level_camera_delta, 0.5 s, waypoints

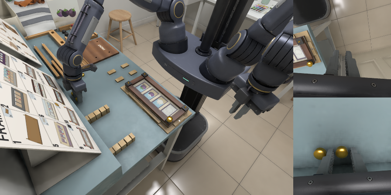R -277 618 497, -9 99 -8, 67 0 -74, 33. L 315 419 304, -1 100 -1, 37 0 -93, 13. Base. Camera 634, 5 77 64, 100 -7 0

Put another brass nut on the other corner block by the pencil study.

R500486501500500500480 L500500500 B500500500
